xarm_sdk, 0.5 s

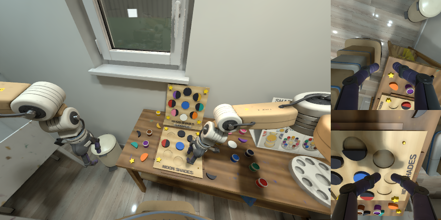R 351 -117 60, 6 25 -97, -97 22 -1, 19, tips 0 -18 145, 0 17 145. L 308 301 147, 0 0 -100, 99 13 0, 27, tips 0 22 146, 0 -21 147. Base. Camera 101 1 621, 72 1 -69, 1 -100 0
right.set_servo_cartesian([350.8, -116.6, 60.0, -179.6, 14.8, -102.9])
right.set_gripper_position(128)
right.move_thumb(0.0, -18.2, 144.5)
right.move_index(0.0, 17.4, 144.9)
left.set_servo_cartesian([308.3, 300.9, 146.6, -179.9, 0.1, 97.3])
left.set_gripper_position(179)
left.move_thumb(0.0, 21.8, 146.3)
left.move_index(0.0, -21.3, 147.2)
base.move(0.0, 0.0, 0.0)

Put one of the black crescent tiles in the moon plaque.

right.set_servo_cartesian([274.2, -216.4, 53.2, -180.3, 1.5, -104.6])
right.set_gripper_position(175)
right.move_thumb(0.0, -21.2, 146.5)
right.move_index(0.0, 21.4, 146.9)
left.set_servo_cartesian([308.3, 300.7, 146.7, -179.9, -0.1, 97.3])
left.set_gripper_position(181)
left.move_thumb(0.0, 22.2, 146.3)
left.move_index(0.0, -22.3, 147.8)
base.move(-0.1, 0.1, 0.0)
